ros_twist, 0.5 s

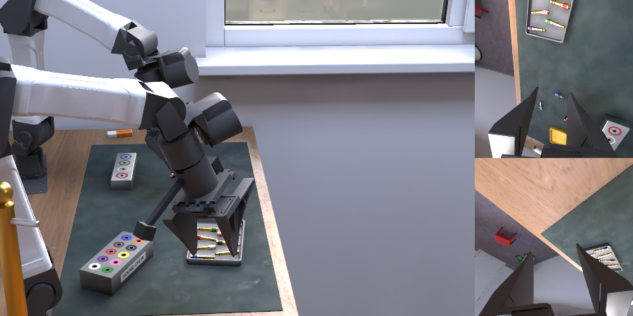R 348 -296 125, 40 1 -92, -68 67 -29, 75. L 368 80 101, 36 -11 -93, -89 25 -37, 53. Camera 135 -1302 767, 22 88 -43, 97 -24 1

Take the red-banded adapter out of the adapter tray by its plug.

right_twist: {linear: {x: 0.000, y: 0.000, z: 0.000}, angular: {x: 0.00, y: 0.00, z: 0.00}}
right_gripper: {position: 0.075}
left_twist: {linear: {x: 0.014, y: -0.093, z: -0.015}, angular: {x: 0.23, y: -0.01, z: -0.65}}
left_gripper: {position: 0.046}
